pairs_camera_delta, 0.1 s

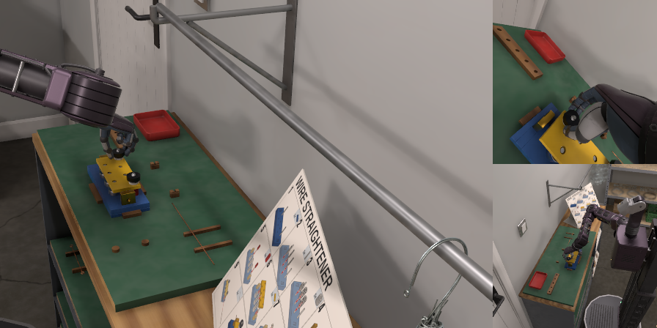R -290 -27 1628, -3 88 48, 82 -25 51, 22, tips 11 21 104, 20 56 105, 5 56 105, -9 36 47, -18 35 43. Base. Camera 841, 3 -88 -47

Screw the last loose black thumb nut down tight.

position x=+0 y=-1 z=+2 rotation rx=-0.2 ry=-3.8 rz=-2.4 grip=+1 thumb thumb_x=+0 thumb_y=-2 thumb_z=+0 index index_x=+0 index_y=+2 index_z=+0 middle middle_x=+0 middle_y=+2 middle_z=+0 ring ring_x=+0 ring_y=+0 ring_z=+0 little little_x=+0 little_y=+0 little_z=+0 | base forward=+0 left=+0 turn_left=+0.0
